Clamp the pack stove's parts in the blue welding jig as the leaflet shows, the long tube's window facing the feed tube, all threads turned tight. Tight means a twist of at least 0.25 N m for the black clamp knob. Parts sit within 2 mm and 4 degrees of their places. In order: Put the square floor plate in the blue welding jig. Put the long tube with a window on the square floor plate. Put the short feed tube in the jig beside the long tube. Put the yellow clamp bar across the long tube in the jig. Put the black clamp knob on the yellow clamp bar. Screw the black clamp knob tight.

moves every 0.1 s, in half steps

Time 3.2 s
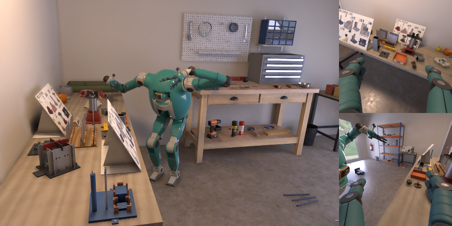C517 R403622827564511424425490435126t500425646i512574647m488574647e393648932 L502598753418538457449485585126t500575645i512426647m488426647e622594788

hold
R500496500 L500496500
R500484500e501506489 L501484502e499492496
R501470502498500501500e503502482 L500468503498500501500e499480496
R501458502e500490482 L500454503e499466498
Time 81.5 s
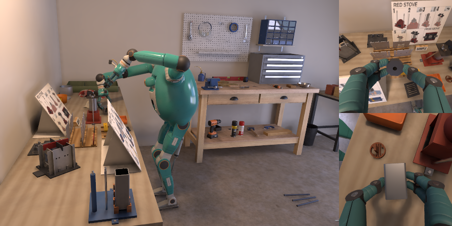C517 R382652771520594473419500441038t500472645i512528646m488528646e407595853 L414584656436577495492500600027t500522645i512478647m488479646e524547646

R502402499500510500500 L500486500
R502396496500512500500 L500494500
R505398493500512500500
R508396491502512499500e490442498
R509396490502514499500
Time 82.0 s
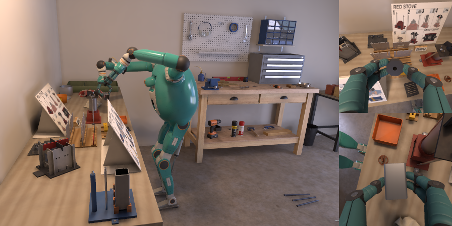C517 R384623770516594471413500451038t500472645i512528646m488528646e405582854 L414581656436577495492500600027t500522645i512478647m488479646e524547646

R511398485500514500500
R516400479500512500500
R521402475499512498500
R529406466499512498500
R536412459500512500500
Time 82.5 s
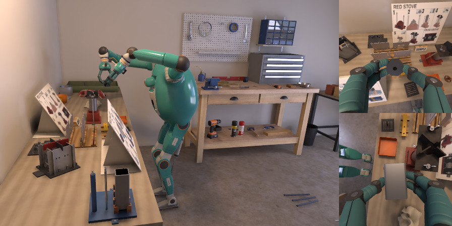C517 R389597764513594469408500462038t500472645i512528646m488528646e403568849 L414581656436577495492500600027t500522645i512478647m488479646e524547646

R546424449500512500500
R553438438500512500500
R559456430500512500500
R560468432500512500500
R547480448499508498500
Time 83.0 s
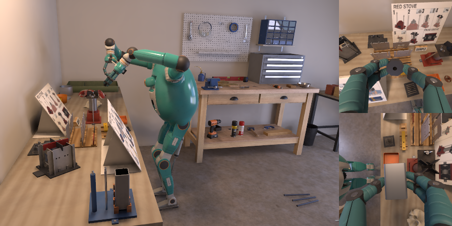C517 R403582748509594468404500472038t500472645i512528646m488528646e404558835 L414582656436577495492500600027t500522645i512478647m488479646e524547646

R528486469497506500500 L500500500501500502500i500524490
R510494487
R503496497 L501498502
hold
R500498500
L500500500
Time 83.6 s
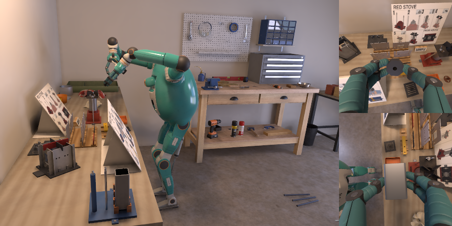C517 R407581744509594467403500475038t500472645i512528646m488528646e404556831 L414581656436577495492500600027t500522645i512478646m488479646e524547646

hold
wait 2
B500502500
B500504500
B500506500
B500507500
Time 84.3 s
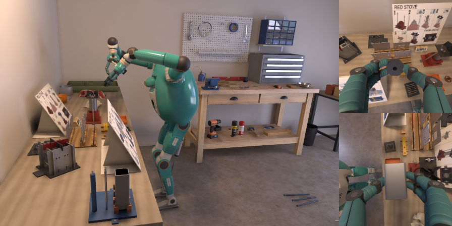C517 R407581742509594467403500475038t500472645i512528646m488528646e404556830 L414581655436577495492500600027t500522645i512478646m488479646e525547645

B501508500
B501510500
B501511500
B500513499
B500514499
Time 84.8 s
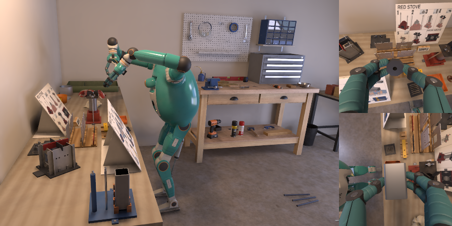C517 R408581736509594467403500475038t500472645i512528646m488528646e405556825 L415581648436577495493500600027t500522645i512478646m488479646e526547639

B501516500
B501518500
B501519500
B501520499
B501521500
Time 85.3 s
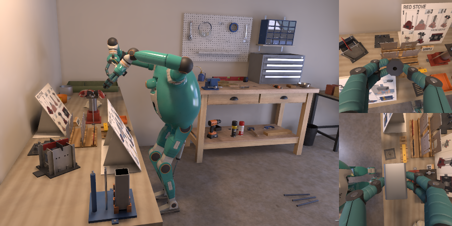C517 R410581727509594467403500475038t500472645i512528646m488528646e408556815 L417581640436577495493500600027t500522645i512478646m488479646e527547630

B501522500
B501524500
B501526499
B501527499
B501528499
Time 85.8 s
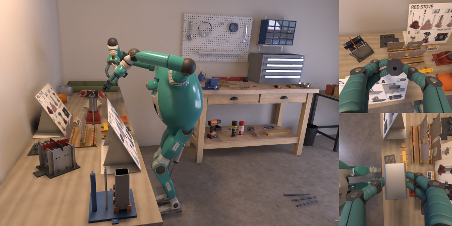C517 R413581713508594467403500475038t500472645i512528646m488528646e410556803 L420581626436577496493500600027t500522645i512478646m488479646e530547617

B502528500
B502530500
B501531499
B501532499
B501533499
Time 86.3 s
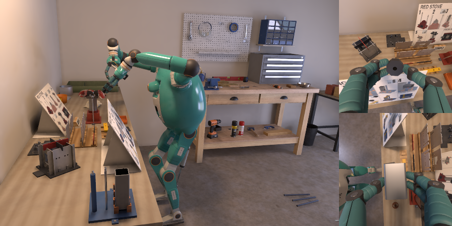C517 R416581699508594467403500476038t500472645i512528646m488528646e414556787 L423581611436577496493500600027t500522645i512478646m488479646e533547601

B502534500
B502535500
B502535499
B502536499
B502537499
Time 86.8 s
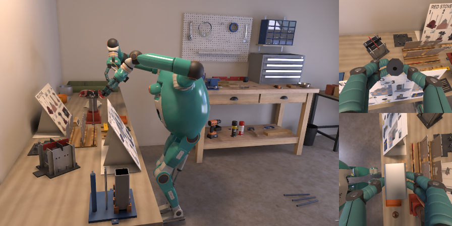C517 R420581681508594467403500476038t500472645i512528646m488528646e418556768 L426581593436577496493500600027t500522645i512478646m488479646e536547582

B501538499
B501538499
B502539500
B502540500
B502540499
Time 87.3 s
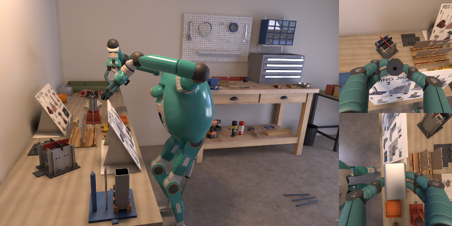C517 R424581658508594467403500476038t500472645i512528646m488528646e422556748 L430581570436577496493500600027t500522645i512478646m488479646e540547562

B502540499
B502541499
B502541499
Li500525489 B502541499
B502541500
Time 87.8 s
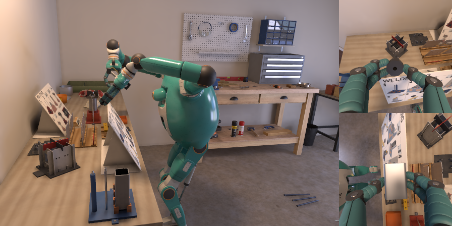C517 R429581637508594467403500476038t500472645i512528646m488528646e427556727 L434581549436577496494500600027t500522645i512478646m488479646e544547540

B502541500
B502541499
B502541499
B502542499
B502542499
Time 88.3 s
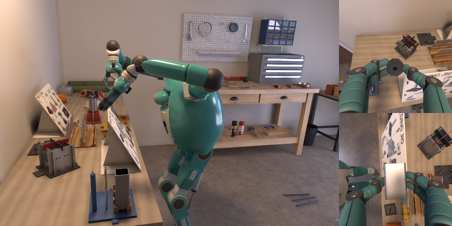C517 R432581617508594466403500477038t500472645i512528646m488528646e431556705 L438581529436577496494500600027t500522645i512478646m488479646e548547518

B501541499
B501540499
B502541499
B502541500
B502540500
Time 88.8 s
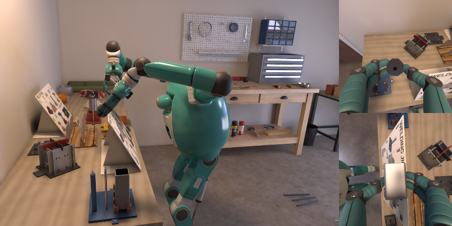C517 R437581593508594467403500477038t500472645i512528646m488528646e436556683 L442581505436577496494500600027t500522645i512478646m488479646e552547496

B502539499
B502538499
B502538499
B502538499
B502538499
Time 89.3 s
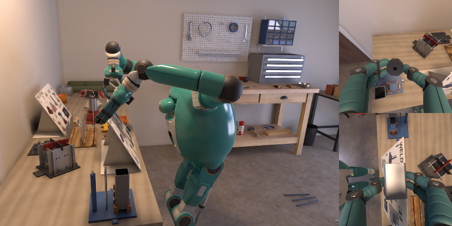C517 R441581573508594466403500477038t500472645i512528646m488528646e439556663 L446581486436577497495500600027t500522645i512478646m488479646e555547475

B501537500
B501535500
B502534499
B502533499
B501533499
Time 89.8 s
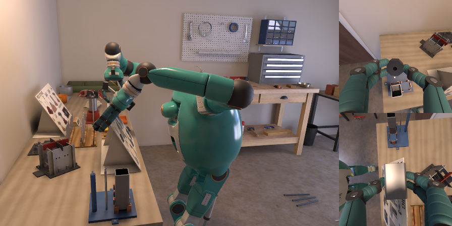C517 R444581557508594466403500477038t500472645i512528646m488528646e443556645 L449581469436576497495500600027t500522645i512478646m488479646e559547457

B501532500
B502531500
R501498502 B502529499
B501528499
B501528499
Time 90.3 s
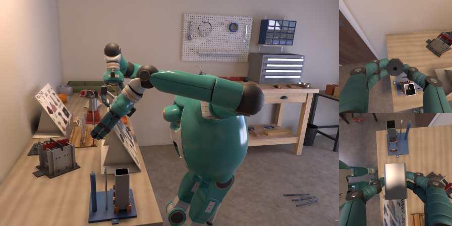C517 R447581539508594466403500478038t500472645i512528646m488528646e446556629 L451582452436577497495500600027t500522645i512478646m488479646e561547440

B501526500
B501525500
B501524500
B501522499
B501520499
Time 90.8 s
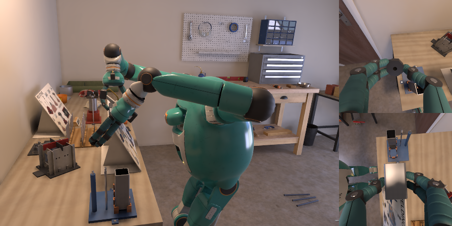C517 R449581528508594467403500478038t500472645i512528646m488528646e449556616 L454582440436577497495500600027t500522645i512478646m488479646e564547427

B501519500
B501518500
B501517500
B501516500
B501514500
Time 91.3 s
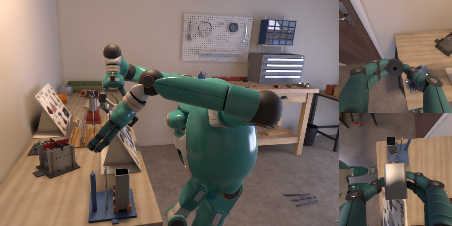C517 R451581517508594467403500478038t500472645i512528646m488528646e451556606 L455582430436577497495500600027t500522645i512478646m488479646e565547418

B500513499
B500511499
B500509500
B501508500
B501506500
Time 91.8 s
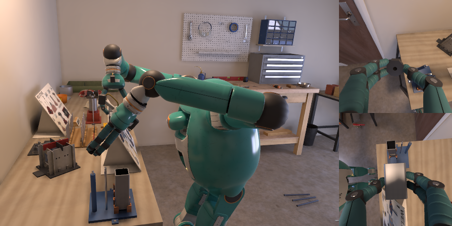C517 R452581513508594466402500478038t500472645i512528646m488528646e452556601 L456581425436576497495500600027t500522645i512478646m488479646e566547412

B500505500
B500503500
hold
hold
hold
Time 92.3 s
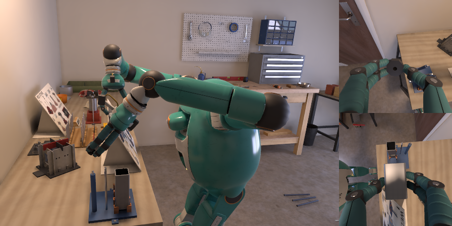C517 R452581511508594466402500478038t500472645i512528646m488528646e452556599 L456581424436576497495500600027t500522645i512478646m488479646e566547411

R504538499
R509578498
R510596500
R507592499500498500500
R507594499
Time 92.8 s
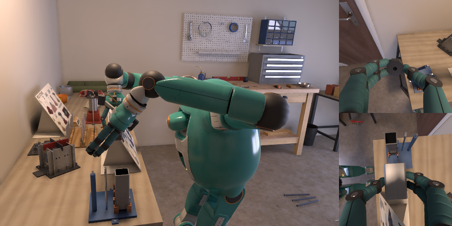C517 R454602511508594467403500477038t500472645i512528646m488528646e450567602 L456581424436577497495500600027t500522645i512478646m488479646e566547411

R509592498
R508592501
R507594499
R507594499500498500500
R506588501
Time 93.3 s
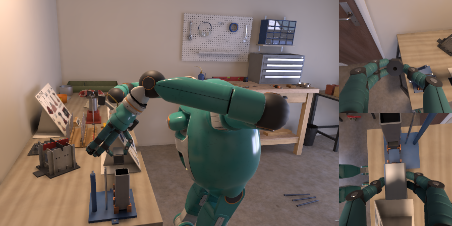C517 R456625511508594467403500477038t500472645i512528646m488528646e451581604 L456581424436577497495500600027t500522645i512478646m488479646e566547411

R506566501
R503540500
R500518500
R500506500
hold
hold
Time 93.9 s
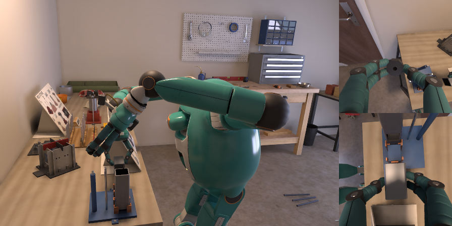C517 R456636511508594467403500476038t500472645i512528646m488528646e452587605 L456581424436577497495500600027t500522645i512478646m488479646e566547411

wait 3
R509502470
R517508436
R521510422498500501500
R520510427
R517514439
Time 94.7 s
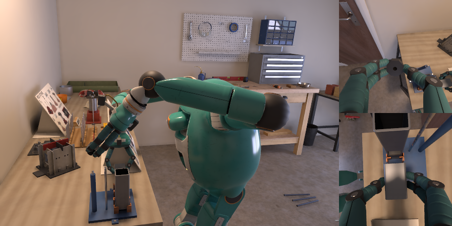C517 R460638496508594466403500476038t500472645i512528646m488528646e453589590 L456582424436577497495500600027t500522645i512478646m488479646e566547411

R513520453
R507524474
R503524487
R500520497
R500518500
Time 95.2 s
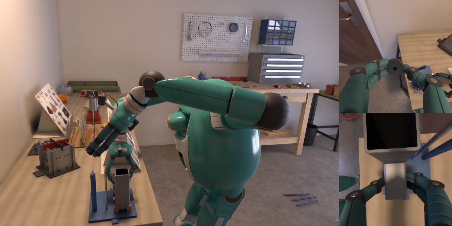C517 R462644489508594466403500476038t500472645i512528646m488528646e455592584 L456581424436577497495500600027t500522645i512478646m488479646e566547411

R500516500
R501516502
R501508502
hold
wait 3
R500502500t500513496i500489497m500489497
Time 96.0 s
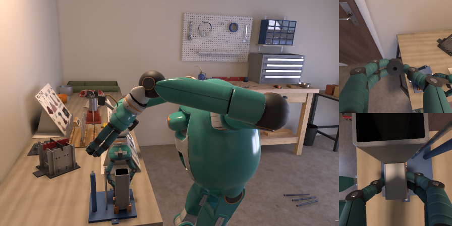C517 R462647489508594466403500477039t500472645i512528646m488528646e455593584 L456581424436577497495500600027t500522645i512478646m488479646e566547411

Rt500499500i500499500m500499500
Rt500499500i500501500m500501500
Rt500498500i500503500m500503500
R501502502t500497500i500504500m500504500
Rt500493500i500506500m500506500
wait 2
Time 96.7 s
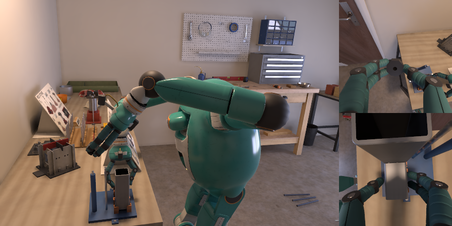C517 R462647489508594466403500476052t500465645i512534646m488535647e455593584 L456581424436577497495500600027t500522645i512478646m488479646e566547411

hold
hold
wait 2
R498478507
R496454514t500501500i500499500m500499500
R494442518500502500500
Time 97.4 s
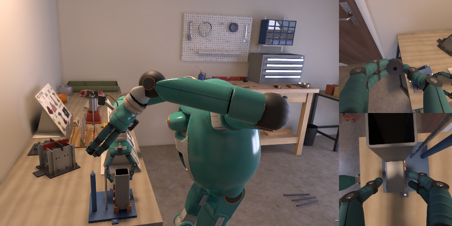C517 R462641491508594466403500477055t500464645i512535646m488536647e454591585 L456581424436576497495500600027t500522645i512478646m488479646e566547411

R489444522502504499500t500503500i500497500m500496500
R467446532505514496500t500505500i500496500m500495500
R446450542509526492500t500502500i500497500m500497500
R436456548511534491500t500507499i500495499m500495499
R436464551511536491500t500500501i500499500m500501500
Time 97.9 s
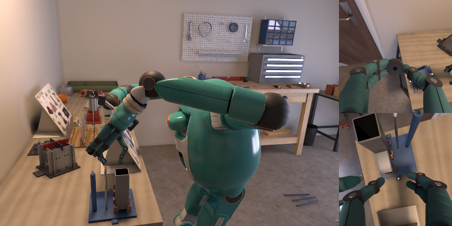C517 R450628501506595470400505497044t500469645i512531646m488530646e451582592 L456581424436576497495500600027t500522645i512478646m488479646e566547411

R435468554511536491500i500501500m500501500
R435470556511536491500t500497501
R436472558511536491500
R439472558511534494500
R440474563511534494500
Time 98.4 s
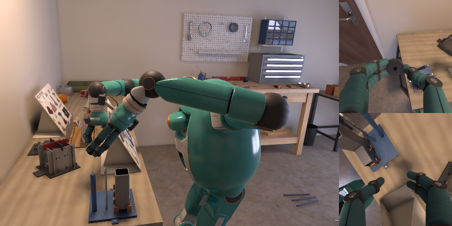C517 R434621515505597477405511527048t500467646i512532646m488532646e450576600 L456581424436577497495500600027t500522645i512478646m488479646e566547411

R442478564511536494500
R444482567510536497500
R445484569510536497500
R447486570510536497500
R448488572510536497500
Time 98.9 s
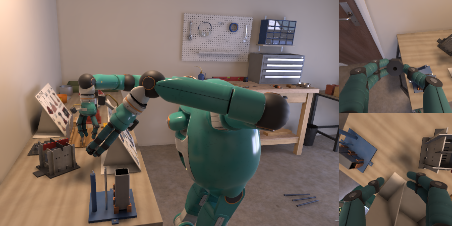C517 R417616535503599485422511561048t500467646i512532646m488532646e451571608 L456581424436576497495500600027t500522645i512478646m488479646e566547411

R452490576510538497500
R455492577509538498500
R459496579509536498500
R460498580510536500500
R463502580510536500500
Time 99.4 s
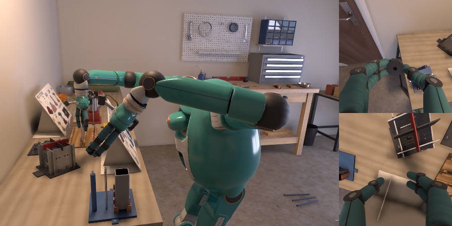C517 R406614555501600492445507583048t500467646i512532646m488532646e452568617 L456581424436576497495500600027t500522645i512478646m488479646e566547411

R465502583508536501500
R469506585508536501500
R472506585508536501500
R475510586508538501500
R478512586508538504500
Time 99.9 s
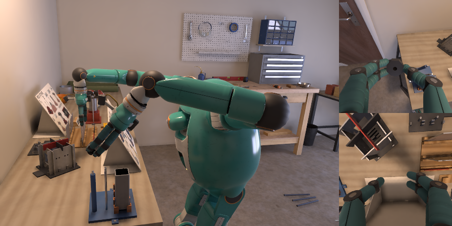C517 R397616580499600500480500598048t500467646i512532646m488532646e454567626 L456581424436576497495500600027t500522645i512478646m488479646e566547411

R482514588508536504500
R485514585508536504500
R488516586508536504500
R489518587508536504500 Lt500475490i500525489m500519494
R492520587507536505500
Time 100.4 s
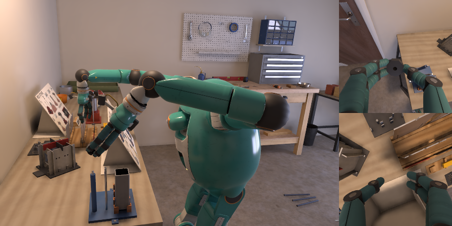C517 R393620604497600508515492599048t500467646i512532646m488532646e458568637 L456581424436576497495500600027t500522645i512478646m488479646e566547411

R496522586508536506500
R499520587508536506500
R502522587508536506500
R503524586506536508500
R506524586506536508500
